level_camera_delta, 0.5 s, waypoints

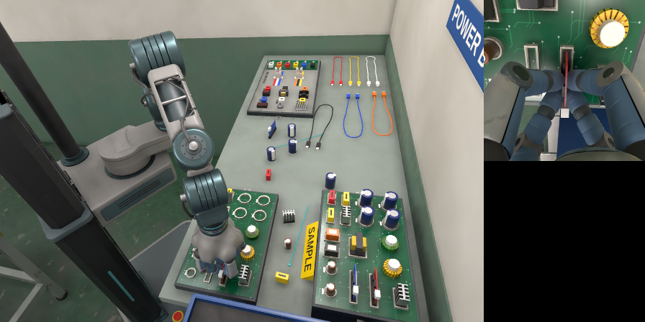R -123 668 365, -3 100 -1, 54 1 -84, 5, tips 0 -12 156, 13 0 156, 0 12 157, -12 0 157. Base. Camera 1531, -8 68 73, 99 12 0

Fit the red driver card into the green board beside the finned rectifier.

R499512500500500500495t500512493i482501490m499480488r521501487 B500500500
